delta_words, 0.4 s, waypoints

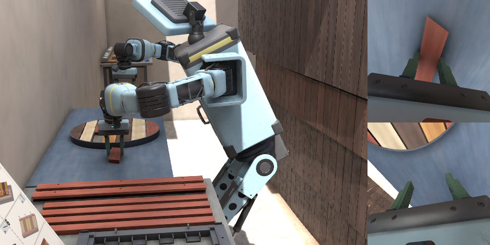R -290 449 2162, 0 100 0, -99 0 17, 70. L -268 562 1620, 0 100 0, -100 0 -6, 40. Base. Camera 583, 0 27 96, 100 2 0

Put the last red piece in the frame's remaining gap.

L left 1 up 22 tipaway 0 close 10 B500500500
